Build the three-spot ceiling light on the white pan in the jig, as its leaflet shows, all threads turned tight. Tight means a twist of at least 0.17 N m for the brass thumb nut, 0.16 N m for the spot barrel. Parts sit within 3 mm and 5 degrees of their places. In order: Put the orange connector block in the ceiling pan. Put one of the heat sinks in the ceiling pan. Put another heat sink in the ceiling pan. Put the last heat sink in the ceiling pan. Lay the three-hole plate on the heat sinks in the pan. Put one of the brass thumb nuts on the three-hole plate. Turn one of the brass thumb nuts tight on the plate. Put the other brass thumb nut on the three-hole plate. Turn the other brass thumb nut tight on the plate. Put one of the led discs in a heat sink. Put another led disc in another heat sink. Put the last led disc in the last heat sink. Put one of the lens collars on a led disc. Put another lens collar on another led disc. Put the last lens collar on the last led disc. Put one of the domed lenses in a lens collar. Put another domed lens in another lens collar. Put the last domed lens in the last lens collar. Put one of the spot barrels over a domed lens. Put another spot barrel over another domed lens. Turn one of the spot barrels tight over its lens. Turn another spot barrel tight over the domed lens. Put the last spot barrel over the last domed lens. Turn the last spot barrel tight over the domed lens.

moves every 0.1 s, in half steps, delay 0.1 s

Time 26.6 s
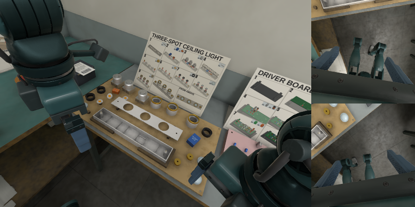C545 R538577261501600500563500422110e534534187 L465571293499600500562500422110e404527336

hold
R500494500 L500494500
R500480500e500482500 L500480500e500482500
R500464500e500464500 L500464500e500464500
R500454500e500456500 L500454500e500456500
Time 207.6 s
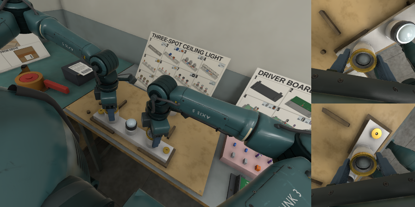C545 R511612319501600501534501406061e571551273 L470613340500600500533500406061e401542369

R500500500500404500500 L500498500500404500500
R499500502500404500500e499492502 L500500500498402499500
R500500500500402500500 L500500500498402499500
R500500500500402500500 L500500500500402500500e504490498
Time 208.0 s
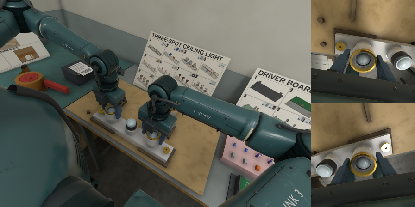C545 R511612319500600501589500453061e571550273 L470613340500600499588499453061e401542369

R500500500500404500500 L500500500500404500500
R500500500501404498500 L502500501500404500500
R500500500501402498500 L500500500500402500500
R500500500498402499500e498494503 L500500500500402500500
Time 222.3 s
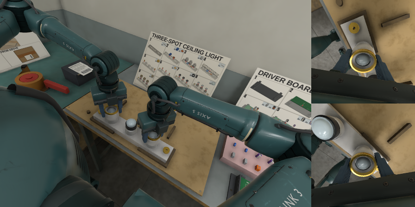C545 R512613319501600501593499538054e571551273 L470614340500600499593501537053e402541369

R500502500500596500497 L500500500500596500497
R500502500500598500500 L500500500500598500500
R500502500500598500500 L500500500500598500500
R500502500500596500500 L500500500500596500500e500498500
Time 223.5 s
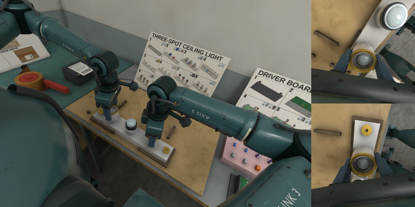C545 R512613319501600501480501402054e571551274 L470614340500600499479499402053e402543369

R500502500500502500500
L500500500500500500500
R500502500500492500507 L500500500500494500507
R500502500500458500500 L500500500500460500500
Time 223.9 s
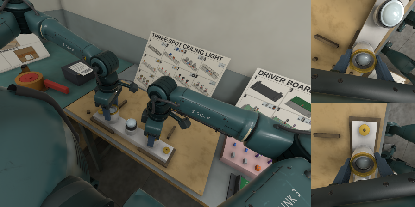C545 R512613319501600501477501403054e571551273 L470614340500600500477500403054e402543369

R500500500500422500500 L500500500500422500500
R500498500500406500500 L500500500500406500500e500496500
R500500500500404500500 L500500500500404500500
R500500500500404500500 L500500500500404500500
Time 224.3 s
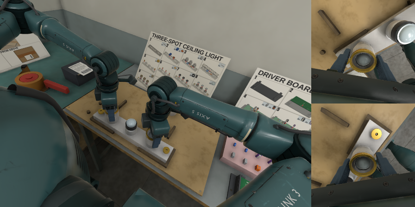C545 R512613319501600501534501406061e571552273 L470614340500600500533500406060e402542369

R500500500500402500500e500492500 L500500500500402500500e500498500
R500500500500404500500 L500500500500404500500
R500500500500404500500 L500500500500404500500
R500500500500404500500 L500500500500404500500e497496500
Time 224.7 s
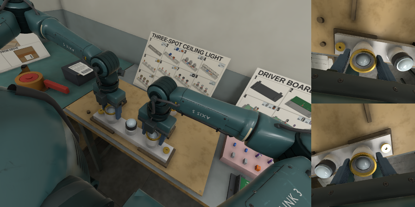C545 R512613319501600501588500453061e571551273 L470614340499600500588500453060e402542369

R500500500500402500500 L500500500501402498500
R500500500500404500500 L500500500501404498500
R500500500500404500500 L500500500500404500500e500494500
R500500500500404500500 L500500500500404500500
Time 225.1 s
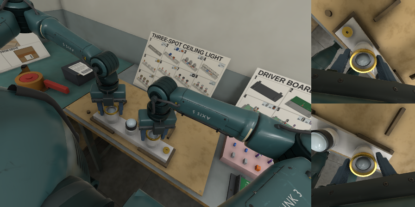C545 R512613319500600501597499526061e571551273 L470614340500600500597500525060e402542369

R500500500500418500491 L500500500500418500491
R500500500500486500500e500492500 L500500500498486499500
R500500500500558500500 L500500500500558500500
R500500500500590500497 L500500500500590500497
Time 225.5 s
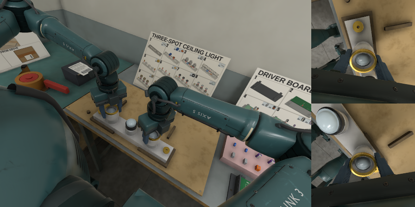C545 R512613319500600501585499553053e571550273 L470614340500600499585501553053e402541369

R500500500500598500500 L500500500500596500500e501496498
R500500500500598500500 L500500500500598500500
R500500500500598500500 L500500500500598500500
R500500500500596500500e500500500 L500500500500596500500
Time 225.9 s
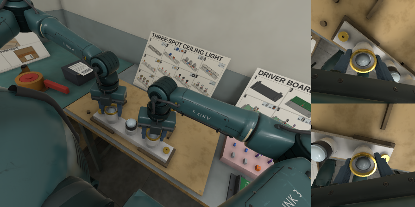C545 R511613319500600501599500483053e571551273 L470614340500600499598500482053e402541369

R500500500500596500500 L500500500500598500500
R500500500500598500500 L500500500500598500500
R500500500500598500500 L500500500500596500500e500498500
R500500500500596500500 L500500500500596500500
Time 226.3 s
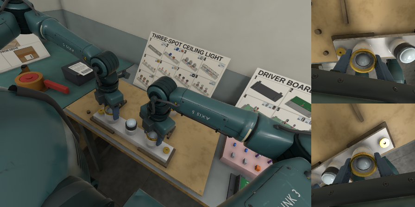C545 R511613319501600501561501421053e571551273 L470614340500600499561499421053e402543369

R500500500500596500500e501498498 L500500500500598500500
R500500500500596500500 L500500500500596500500
R500500500500590500500 L500500500500590500500
R500500500500556500500 L500500500500556500500e500496500
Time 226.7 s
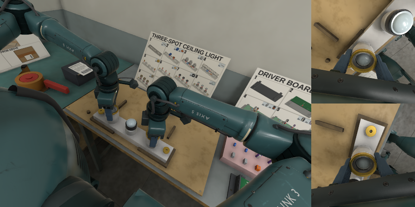C545 R511613319501600501493501400053e571552274 L470614340500600499492499400053e402543369

hold
hold
L500500500500500500500
hold
R500500500500494500507 L500500500500492500507
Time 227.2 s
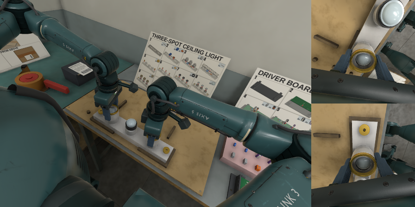C545 R511613319501600501477501403053e571552274 L470614340500600499475499403053e402542369

R500500500500460500500 L500500500500458500500
R500500500500422500500 L500500500500422500500
R500500500500406500500 L500500500500408500500
R500500500500404500500e500492500 L500500500500406500500e500496500
